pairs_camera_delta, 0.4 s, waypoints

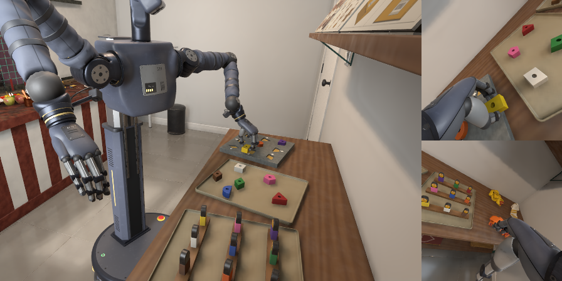R -274 92 609, -5 92 39, 78 28 -56, 96, tips 15 -12 123, 21 106 124, 4 106 125, -13 107 122, -28 104 102. L 178 30 1315, -6 92 39, -87 -23 43, 26, tips 15 -25 124, 25 -65 126, 6 -66 125, -10 -42 56, -22 -42 51. Base. Camera 597, 5 -92 -39

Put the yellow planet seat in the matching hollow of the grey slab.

R: position x=+0 y=+0 z=+0 | L: position x=+30 y=-11 z=+50 rotation rx=-0.6 ry=+1.5 rz=+0.6 grip=-14 thumb thumb_x=+4 thumb_y=-34 thumb_z=-13 index index_x=-4 index_y=+19 index_z=-6 middle middle_x=-1 middle_y=+16 middle_z=-7 ring ring_x=+0 ring_y=-1 ring_z=+0 little little_x=+1 little_y=+2 little_z=+1 | base forward=+0 left=+0 turn_left=+0.0
